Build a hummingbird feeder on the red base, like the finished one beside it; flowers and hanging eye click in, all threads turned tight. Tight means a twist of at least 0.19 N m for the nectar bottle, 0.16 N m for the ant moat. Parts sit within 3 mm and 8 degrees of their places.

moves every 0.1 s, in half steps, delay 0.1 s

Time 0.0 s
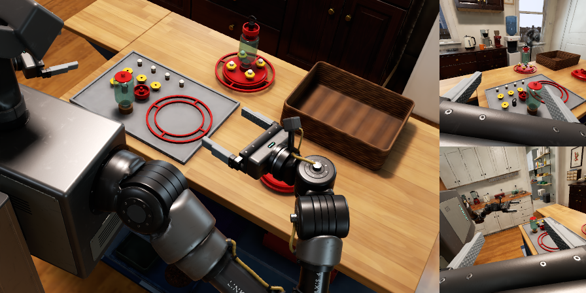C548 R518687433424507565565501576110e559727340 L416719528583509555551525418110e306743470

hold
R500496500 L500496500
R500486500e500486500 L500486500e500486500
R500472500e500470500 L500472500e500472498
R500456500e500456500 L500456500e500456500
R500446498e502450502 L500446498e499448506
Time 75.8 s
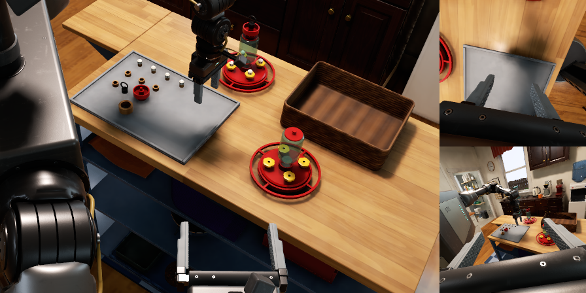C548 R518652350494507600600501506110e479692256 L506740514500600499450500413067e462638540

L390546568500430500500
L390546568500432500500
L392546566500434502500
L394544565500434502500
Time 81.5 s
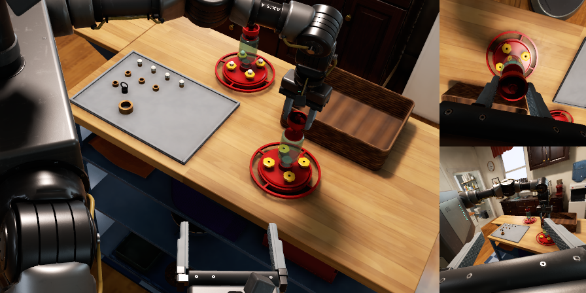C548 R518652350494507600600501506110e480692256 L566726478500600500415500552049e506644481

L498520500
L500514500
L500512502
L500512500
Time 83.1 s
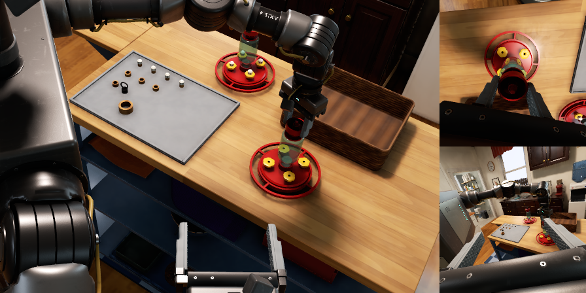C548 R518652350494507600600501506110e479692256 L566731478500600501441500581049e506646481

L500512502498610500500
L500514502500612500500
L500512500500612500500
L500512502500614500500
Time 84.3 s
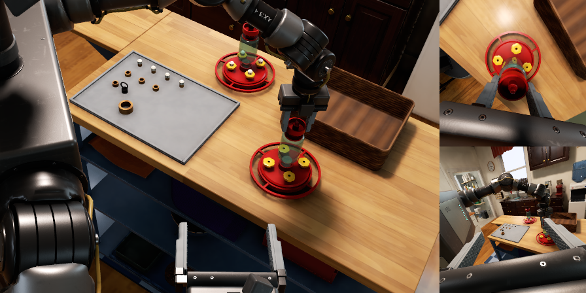C548 R518652350494507600600501506110e479692256 L566731478500600499600500500049e506635481

L500510502500612500500
L500510502500612500500
L500510502500612500500
L500510502502610500500
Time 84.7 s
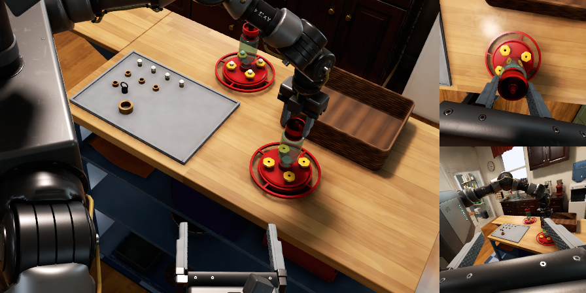C548 R518652350494507600600501506110e479692256 L566731478500600499574500433049e506633480

L500508502502612500500
L500508502500612500500
L502508502500614500500
L500508502502610500500
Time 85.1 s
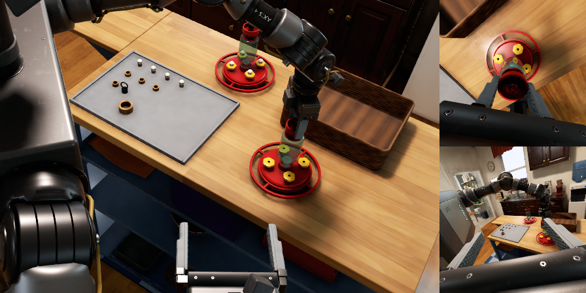C548 R518652350494507600600501506110e480692256 L566731478500600499511500401049e506634480

L500508502502612500500
L502510502500612500500
L502510502500612500500
L500510502500612500500
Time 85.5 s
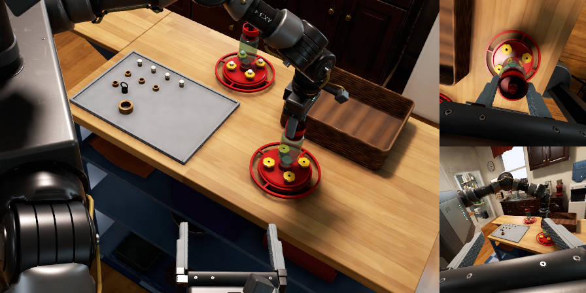C548 R518652350494507600600501506110e480692256 L566732478499600500441500419049e506634480

L500510502500612498500
L502508502500612500500
L502510502500612500500
L500510502500612500500
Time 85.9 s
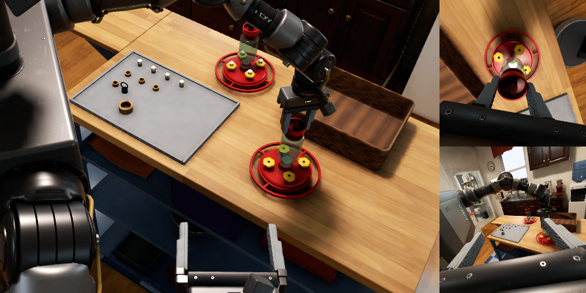C548 R518652350494507600600501506110e479692256 L566732478499600500402500479049e506634480

L500510500500612498500
L500510500500608500500
L500510502500594500500
L500510500500574500500
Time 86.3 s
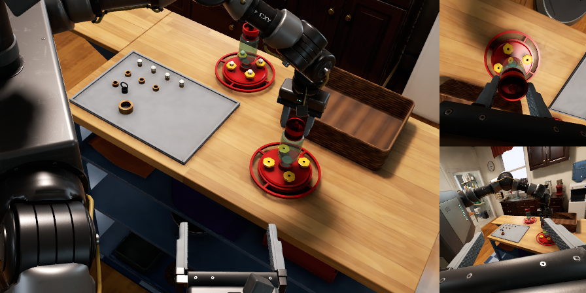C548 R518652350494507600600501506110e479692256 L566732478500600501409500542049e506633480

L498510500500544498500
hold
hold
hold
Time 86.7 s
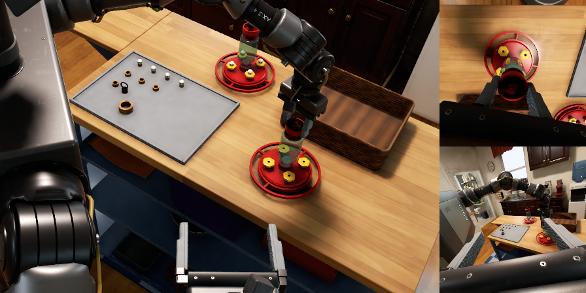C548 R518652350494507600600501506110e479692256 L566732478501600501428500570049e506633480

L500506500
L500504500500500500512
L500502500
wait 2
L500500500500494500500
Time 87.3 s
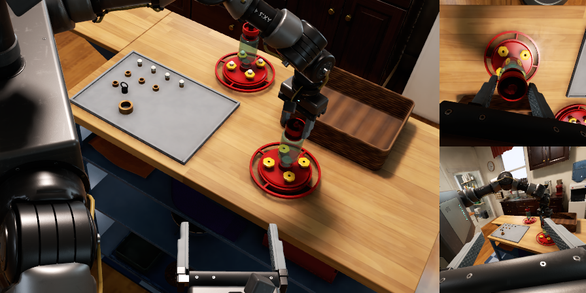C548 R518652350494507600600501506110e480692256 L566732478500600501428500570061e506633480

L500500502500462500500
L502500502500426500500
L500500502500398500500
L502500500500388500500e504534510
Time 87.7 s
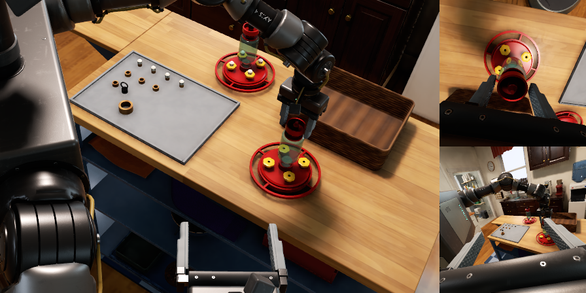C548 R518652350494507600600501506110e480692256 L566732478500600501414500551061e506635480

L500500500500382500500
L498502500500382500500
L498500500500382500500
L498500500500382500500
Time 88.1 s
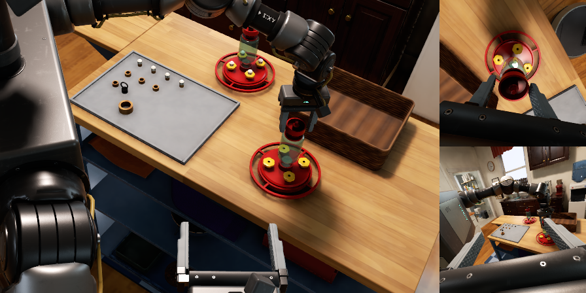C548 R518652350494507600600501506110e480692256 L566732478500600500403500478061e506641481

L500500500500384500500
L500502500500384500500
L500500500500382500500
L500500500500382500500e502508498
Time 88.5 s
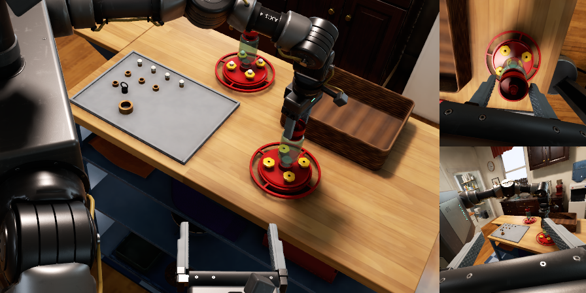C548 R518652350494507600600501506110e480692256 L566732478500600500447500415061e506646481

L498500500500382500500e500500502
L498500500502384500500e498500500
L498500500500382500500e500502502
L500500500500382500500e500498502
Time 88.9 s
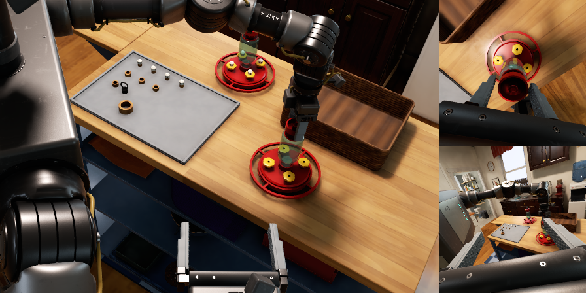C548 R518652350494507600600501506110e479692256 L566732478500600500522500402061e506647481

L502498502500382500500e500496500
L500500500500384500500e500502502
L500500498500382500500e500498502
L498500500500382500500
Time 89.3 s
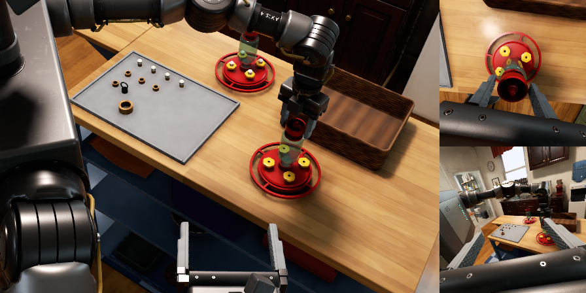C548 R518652350494507600600501506110e479692256 L566732478500600500585500447061e506647481

L498500502500382500500e500502502
L500500500500384500500e502498502
L500500500500384500500e498496502
L500500500500382500500e500500502
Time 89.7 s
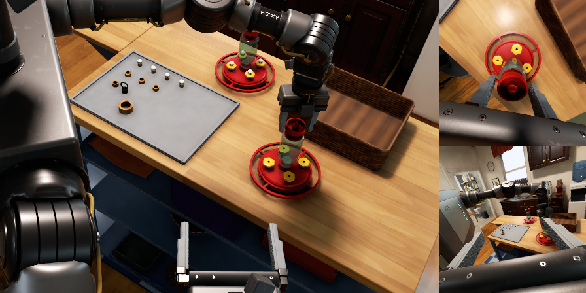C548 R518651350494507600600501506110e479692256 L566732478500600500598500521061e506647481

L500498502500380500500e500496502
L498500502500380500500
L498500500500382500500e498502500
L498500500500382500500e500500500
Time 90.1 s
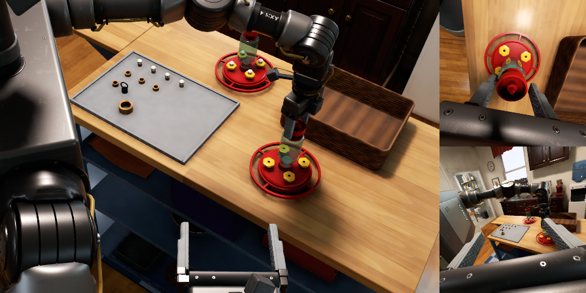C548 R518652350494507600600501506110e479692256 L566732478500600500554500584061e506647482

L500500500500382500500e500498498
L500500500500384500500e499500496
L500500500500382500500
L500500500500382500500
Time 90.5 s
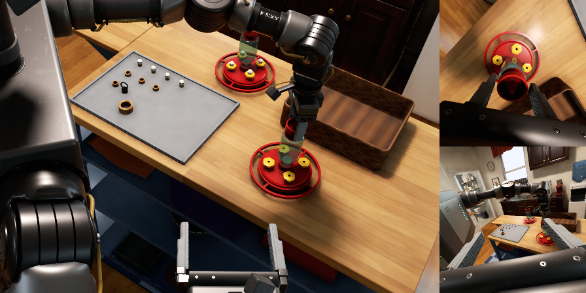C548 R518652350494507600600501506110e479692256 L566732478500600500479500598061e506647481

L500500500500382500500
L500500500500388500500
L500500500500410498500
L500500500500436500460
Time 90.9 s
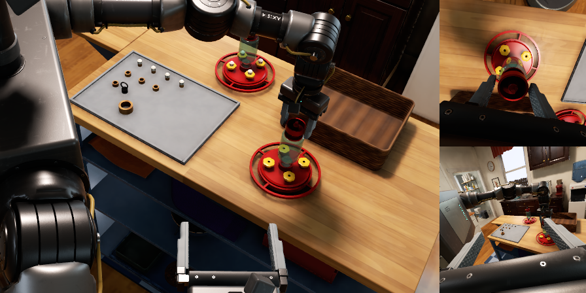C548 R518652350494507600600501506110e479692256 L566732478500600500416500554061e507650478

L500500502500468500460
L500500500500486500460
L500500500500498500460
L500500500500500500490
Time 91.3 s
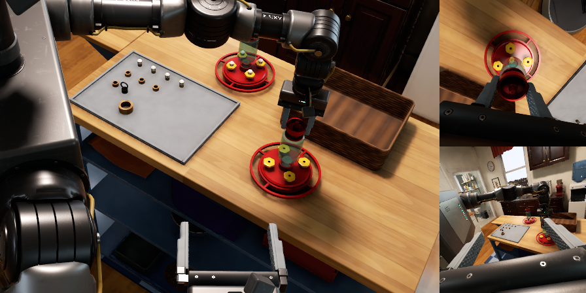C548 R518652350494507600600501506110e479692256 L566732478500600500404500527049e507652476

L500500500500502500490
L500500500500500500490
hold
hold
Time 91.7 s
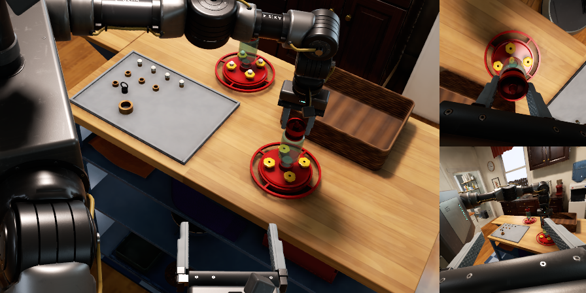C548 R518652350494507600600501506110e479692256 L566732478500600500404500527049e507652476

hold
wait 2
L500502500500504500500
L500506500500528500500
L500512500500556500500
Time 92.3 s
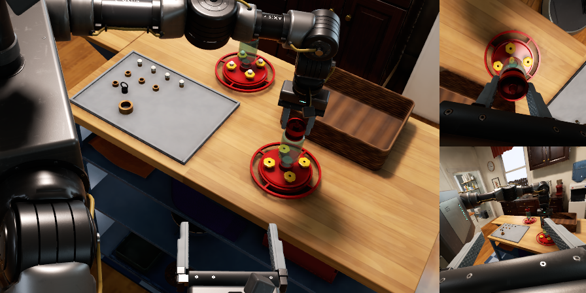C548 R518652350494507600600501506110e479692256 L566732478500600500404500528049e507652475

L498516500500584500500
L498520500500602500500
L500522500500610502500
L500524502500614502500
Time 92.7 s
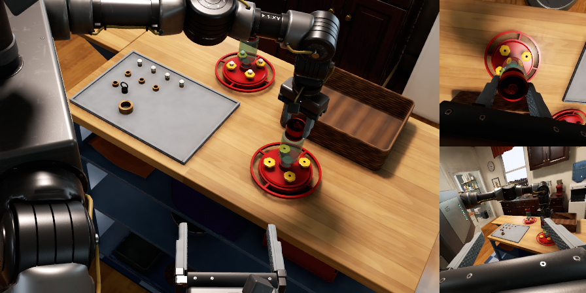C548 R518652350494507600600501506110e479692256 L566732478501600500428501569049e507651478

L498526500500612500500
L498526502500612500500
L498526502500614502500
L498528502500614502500
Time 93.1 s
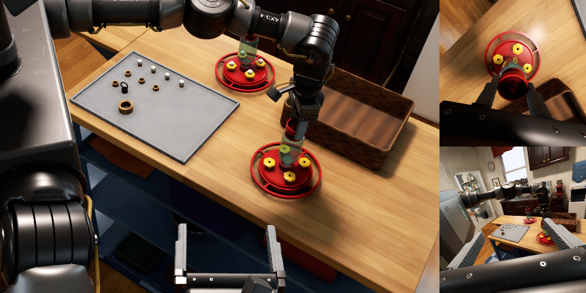C548 R518652349494507600600501506110e479692256 L566732478501600500484500599049e507649480

L498528502500614500500
L498528502500612500500
L499528504500614502500
L499528504500614502500
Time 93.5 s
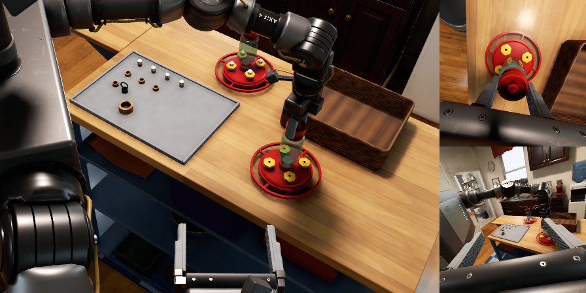C548 R517652349494507600600501506110e479692256 L566732478501600499563500577049e507645481

L499528504502616500500
L499528504502614500500
L499528504500614500500
L501528504500614500500
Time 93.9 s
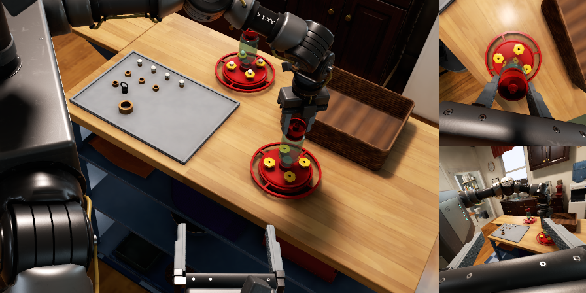C548 R517652349494507600600501506110e479692256 L566732477500600499599500513049e506641481

L501526504500614500500
L501526504502612500500
L501526504500612500500
L501526504500614500500
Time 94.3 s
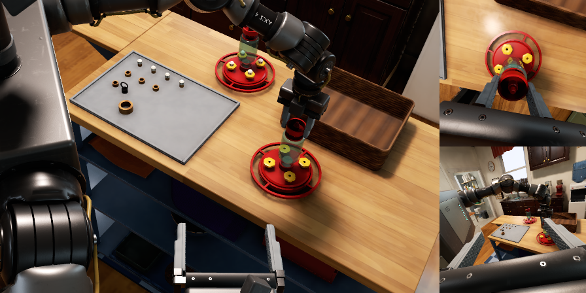C548 R517651350494507600600501506110e479692256 L566732478500600500582500442049e506637480

L501526504500616500500
L501526504500614500500
L503524504500614500500
L503524504500614500500
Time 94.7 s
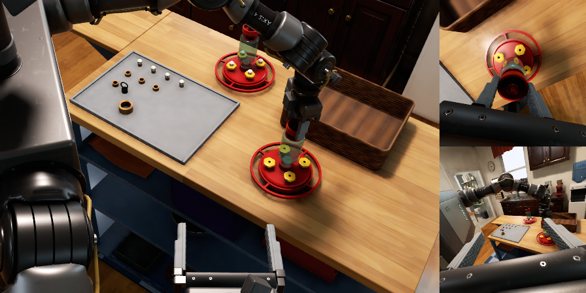C548 R517651350494507600600501506110e479692256 L566732478500600500521500402049e506635479

L503524504500614500500
L502526502500614500500
L502526502500614500500
L502526502500614500500
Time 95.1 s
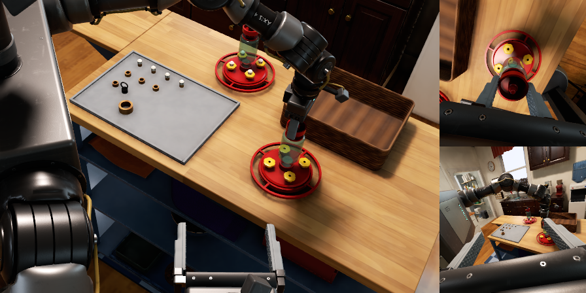C548 R517651350494507600600501506110e479692256 L566732478500600500449500414049e506636479

L500524502500614500500
L500524502500606500500
L500526502500598500500
L500526500500584500500
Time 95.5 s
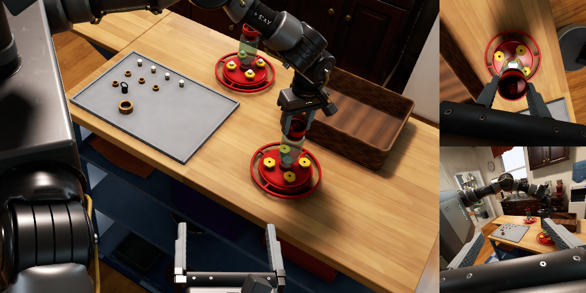C548 R518651350494507600600501506110e479692256 L566732478500600501404500471049e506635479

L500526500500572500500
L500526500500560500500
L500528500500548500500
L500528502500534500500
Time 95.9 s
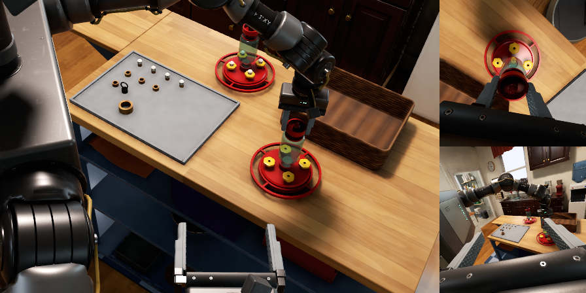C548 R517651350494507600600501506110e479692256 L566732478500600500402500518049e506635479

hold
hold
hold
L501516504
L501506504e499506506
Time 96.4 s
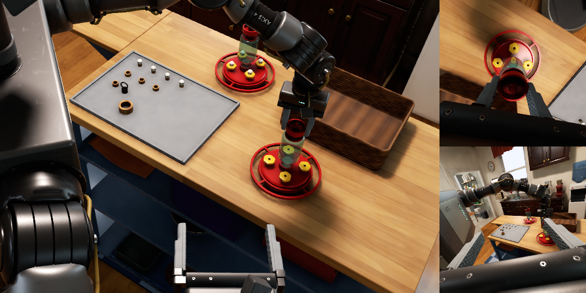C548 R517651350494507600600501506110e479692256 L566732478501600500405500531049e506635479

L501500504e499506506
L501496504500500500500e499504506
L498494502
L498490500500496500500
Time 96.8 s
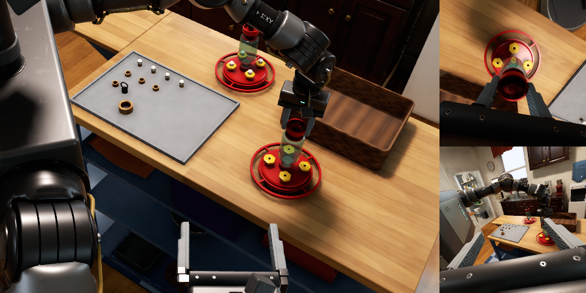C548 R518652350494507600600501506110e479692256 L566732478500600500405500532049e506636480

L498490498500490500500
L500492498500480500500
L500496500500464500500e501516504
L500498502500452500500
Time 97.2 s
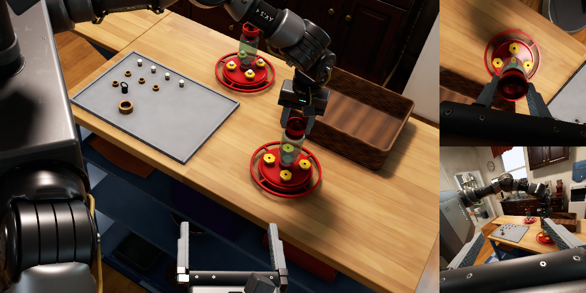C548 R518651350494507600600501506110e479692256 L566731478500600500403500525049e506635481

L498496502500444500500e501524506
L498496500500442500500
L498498498500442500500
L498502498500444500500
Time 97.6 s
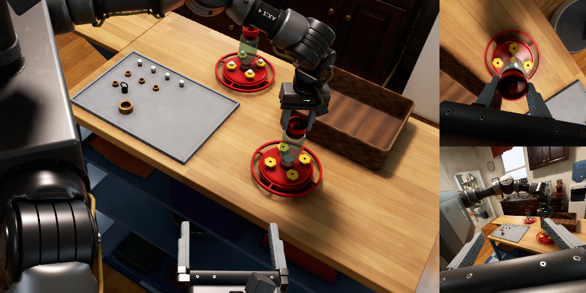C548 R518651350494508600600501506110e479692256 L566731478500600500400500491049e506640482

L500502498500454500500
L500502500500464500500
L500502500500480500500
hold
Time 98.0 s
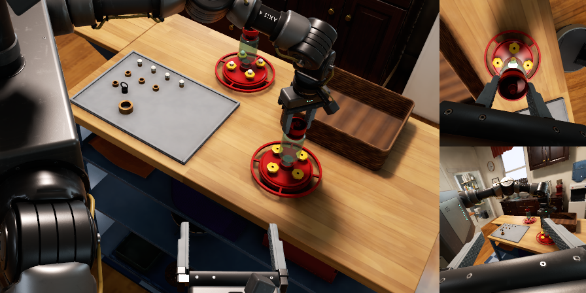C548 R518652350494507600600501506110e479692256 L566732478500600500409500459049e506642481

hold
hold
hold
L498500500
L498504500
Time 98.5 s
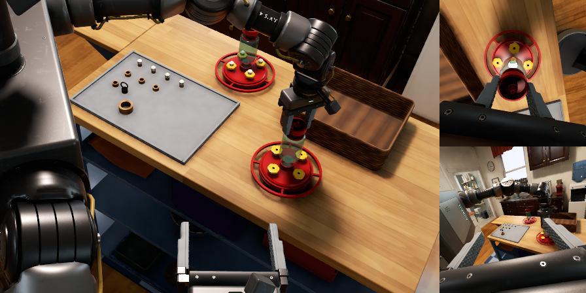C548 R518652350494507600600501506110e479692256 L566732478500600500410500456049e506643481

L498506500
L500504500
L500504500
L500506500500500500515
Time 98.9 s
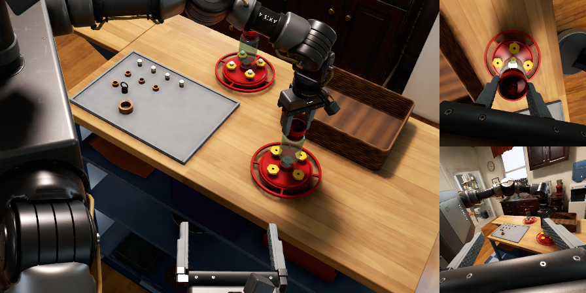C548 R518652350494507600600501506110e479692256 L566732478500600500410500456049e506643481

hold
hold
hold
L500496500
